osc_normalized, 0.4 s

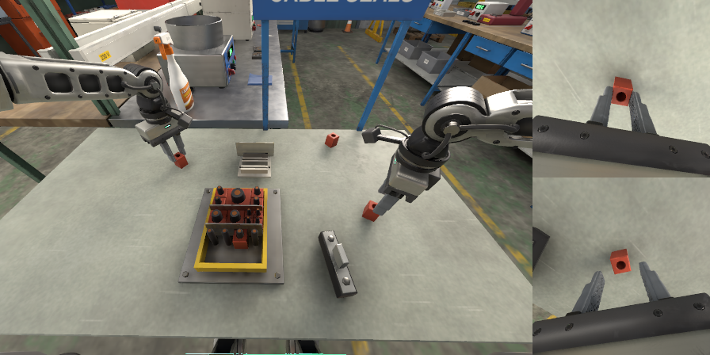R 359 -262 72, 1 0 -100, 86 -52 1, 53. L 541 269 46, 0 0 -100, -81 58 0, 26. Base. Head 0 49. Camera 118 0 420, 66 0 -75, 0 -100 0

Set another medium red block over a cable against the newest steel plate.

[0.003, 0.005, -0.112, 0.000, 0.001, 0.013, 0.03, 0.000, 0.000, 0.000, 0.000, 0.000, 0.000, 0.65, 0.000, 0.000, 0.000, 0.000, 0.000]
